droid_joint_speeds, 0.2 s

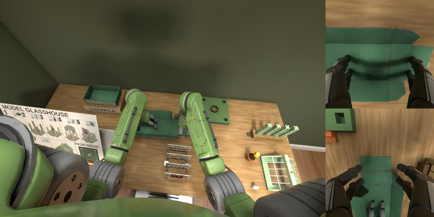R joints -23 -22 54 72 133 129 -27, 418 -54 827, 2 1 -100, -100 -6 -2, 80, tips 18 -48 147, 18 48 147, -18 48 147, -18 -48 147. L joints -5 -28 57 68 41 -120 -41, 419 165 794, 0 0 -100, -5 100 0, 126, tips 19 74 146, 18 -74 147, -18 -74 147, -18 74 146. Torso joints 732. Base. Head 8 60. Camera 95 9 1562, 50 7 -87, 14 -99 0

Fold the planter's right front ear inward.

[-0.16, -0.28, -0.08, 0.29, 0.06, -0.10, 0.23, 0.37, 0.000, 0.000, 0.000, 0.000, 0.000, 0.000, 0.000, 0.000, 0.000, 0.000, 0.000, 0.000, 0.00, 0.00, 0.00, 0.00, 0.00, 0.00, 0.00, 0.07, 0.000, 0.000, 0.000, 0.000, -0.005, -0.004, 0.000, 0.000, 0.000, 0.000, 0.000, 0.000, 0.000, 0.000, 0.000, 0.00, 0.00, 0.00]
